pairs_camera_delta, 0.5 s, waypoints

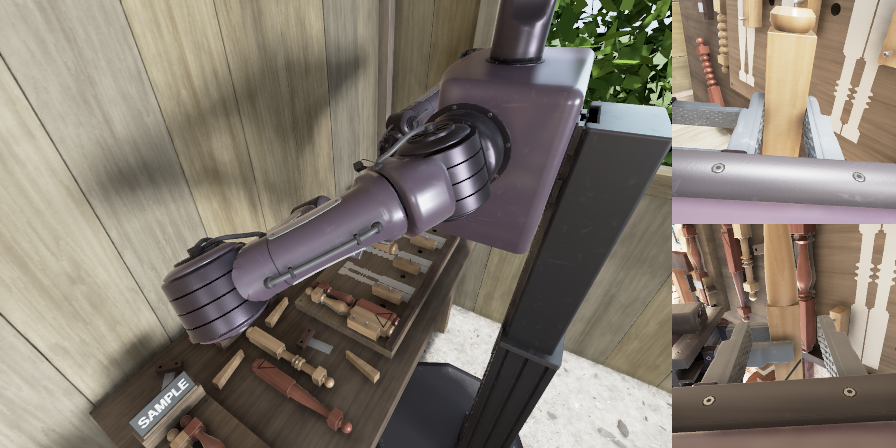R 83 -9 892, -35 94 -5, 43 20 88, 54. L 92 43 870, 44 20 88, -35 94 -4, 29. Base. Camera 1546, -6 -81 -59

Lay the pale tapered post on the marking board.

R: position x=-15 y=+37 z=-2 rotation rx=+0.1 ry=+0.0 rz=+0.0 | L: position x=-1 y=+0 z=+0 rotation rx=+0.0 ry=+0.3 rz=+0.6 grip=-29 | base forward=+0 left=+0 turn_left=+0.0
